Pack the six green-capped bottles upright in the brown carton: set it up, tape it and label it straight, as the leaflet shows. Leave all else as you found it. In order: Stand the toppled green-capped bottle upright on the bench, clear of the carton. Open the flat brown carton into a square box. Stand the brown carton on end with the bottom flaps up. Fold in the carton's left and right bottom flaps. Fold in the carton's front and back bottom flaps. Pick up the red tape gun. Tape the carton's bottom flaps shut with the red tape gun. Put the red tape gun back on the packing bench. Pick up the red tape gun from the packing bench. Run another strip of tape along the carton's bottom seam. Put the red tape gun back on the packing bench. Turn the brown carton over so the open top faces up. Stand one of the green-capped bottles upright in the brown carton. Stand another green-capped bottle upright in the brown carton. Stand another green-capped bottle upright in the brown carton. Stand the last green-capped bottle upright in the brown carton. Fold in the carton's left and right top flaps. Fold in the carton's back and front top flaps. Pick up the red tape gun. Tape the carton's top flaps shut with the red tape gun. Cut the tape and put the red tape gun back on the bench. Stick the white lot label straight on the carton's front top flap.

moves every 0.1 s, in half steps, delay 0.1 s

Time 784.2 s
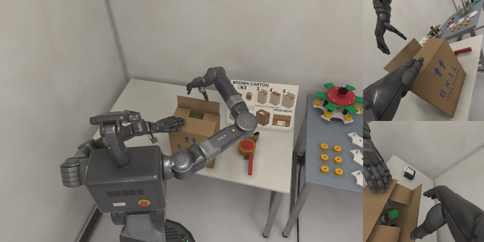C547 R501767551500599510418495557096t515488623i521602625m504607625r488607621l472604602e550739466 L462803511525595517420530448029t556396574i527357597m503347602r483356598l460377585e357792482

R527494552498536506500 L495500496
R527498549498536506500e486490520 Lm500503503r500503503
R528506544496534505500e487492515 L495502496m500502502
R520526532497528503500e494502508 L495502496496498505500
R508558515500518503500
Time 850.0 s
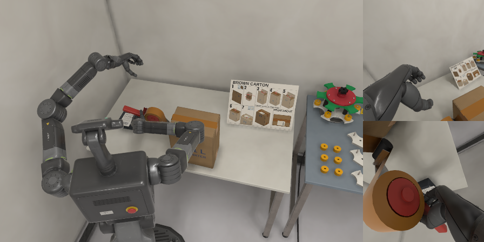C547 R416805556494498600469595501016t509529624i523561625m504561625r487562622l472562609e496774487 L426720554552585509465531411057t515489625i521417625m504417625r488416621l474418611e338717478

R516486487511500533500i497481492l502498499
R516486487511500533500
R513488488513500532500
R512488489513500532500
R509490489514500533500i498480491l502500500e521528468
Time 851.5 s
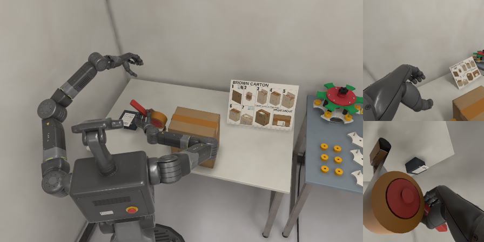C547 R424797552502479598424564515016t509529624i523560625m504561625r488562622l474563608e511785473 L426720554552585509465531411057t515489625i521417625m504417625r488416621l474418611e338718478

R526388491493500515500
R532392490496500515500i496483492
R539394491497500516500
R549398489500502516500
R554404485503502518500i499481491
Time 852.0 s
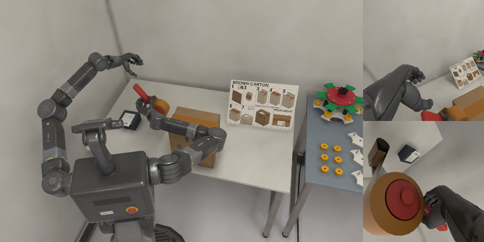C547 R432769550504485599416553512016t508529624i522560625m504561625r488562622l473565609e521770474 L426720554552585509465531411057t515489625i521417625m504417625r488416621l474418611e338718478

R562414482506500518500
R568420481507500516500
R573430478507500516500i497483493l499500500
R579442475507500516500
R585458470506500515500
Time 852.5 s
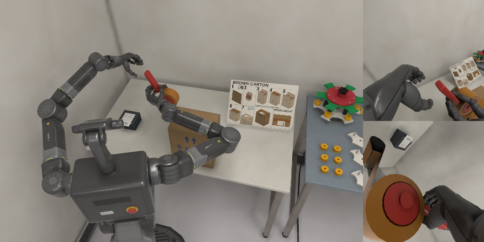C547 R450747546508482598408537514016t507528624i524558624m504560625r488562622l473565609e535760462 L426720554552585509465531411057t515489625i521417625m504417625r488416621l474418611e338718478

R592470468506500515500
R595478465507502514500
R594486466505502512500
R581490469504500511500
R567492473505500510500m501490496l501499500
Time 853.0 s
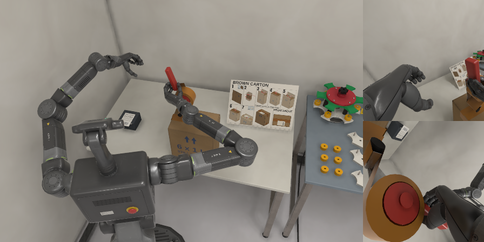C547 R475740539511478597404522516016t507529624i523559624m504560625r488562622l472565609e548748434 L426720554552585509465531411057t515489625i521417625m504417625r488416621l474418611e338718478

R560492475504500508500e507470430
R554492480502500507500e505498441
R543494484502500507500e503510456
R529494488
R525496489502500504500
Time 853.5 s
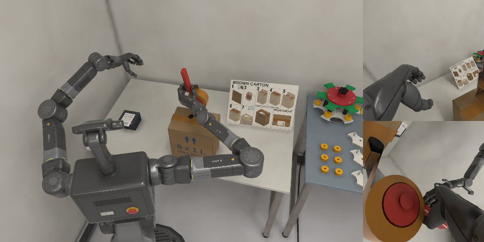C547 R491739533512477597402514515016t507528624i523558624m504560625r488562622l473565609e550742417 L426720554552585509465531411057t515489625i521417625m504417625r488416621l474418611e338718478

R523494488
R523492488503502503500e501520474
R524494487503502503500e499518476 Le503502503
R527494486502500504500
R538494485500500506500
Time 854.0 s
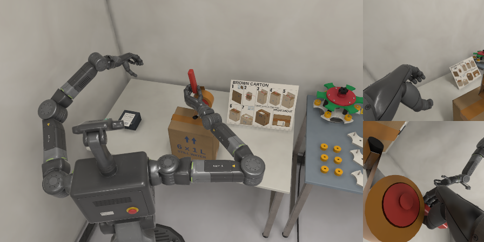C547 R498739531514476596402510516016t507528624i523558624m505560625r488562622l473565609e550747411 L426721554552585509465531411057t515489625i521417625m504417625r488416621l474418611e338718478

R548500480500500506500
R551500477502498507500
R560498475504500508500e491468464
R580504468505500510500e489470454
R595508462505500512500e488470456
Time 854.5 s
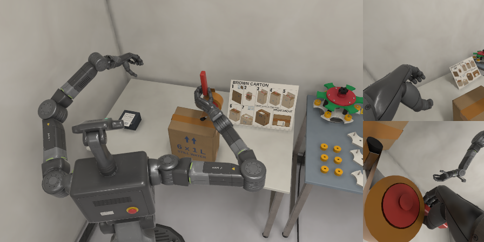C547 R512740526515475596401503517016t506528624i523558624m505560625r488562622l473565609e549740401 L426720554552585509465531411057t515489625i521417625m504417625r488416621l474418611e338718478

R600510462505500512500e489474470
R602510463505500512500e491478477
R601512464504500514500e495488488
R598510465504500514500e498496493
R599510463505502512500t499530488m500491496l501499500
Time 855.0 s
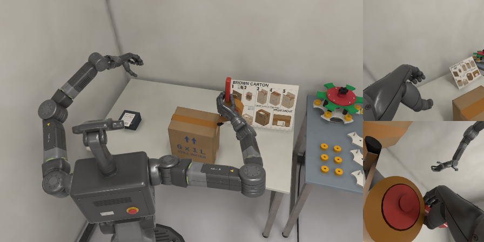C547 R539744517518473595402490516016t506528624i523557624m505560625r488562622l473565609e546734393 L426720553552585509465531411057t515489625i521417625m504417625r488416621l474418611e338718478

R580508470505502510500
R540502484
hold
R494494500
hold
